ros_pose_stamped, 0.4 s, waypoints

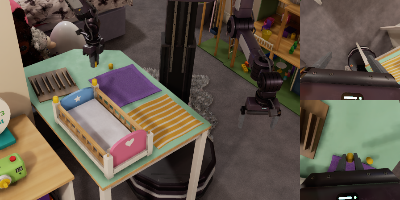R -59 -400 797, 0 0 -100, -87 50 -1, 22. L 450 264 909, 0 -1 -100, 0 -100 1, 110. Base. Camera 1531 -169 1964, -75 2 -66, 0 100 4
right_pose: {position: {x: -0.0586, y: -0.3996, z: 0.7966}, orientation: {x: -0.502, y: 0.865, z: -0.002, w: 0.001}}
right_gripper: {position: 0.0221}
left_pose: {position: {x: 0.4496, y: 0.2637, z: 0.9090}, orientation: {x: 1.000, y: -0.001, z: -0.001, w: 0.004}}
left_gripper: {position: 0.1100}
base: {forward: 0.0000, left: 0.0000, turn_left: 0.000}

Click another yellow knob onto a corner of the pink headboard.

right_pose: {position: {x: 0.0629, y: -0.3768, z: 0.8689}, orientation: {x: -0.583, y: 0.813, z: -0.001, w: 0.000}}
right_gripper: {position: 0.0000}
left_pose: {position: {x: 0.4500, y: 0.2639, z: 0.9087}, orientation: {x: 1.000, y: -0.001, z: -0.001, w: 0.005}}
base: {forward: 0.0000, left: 0.0001, turn_left: 0.000}
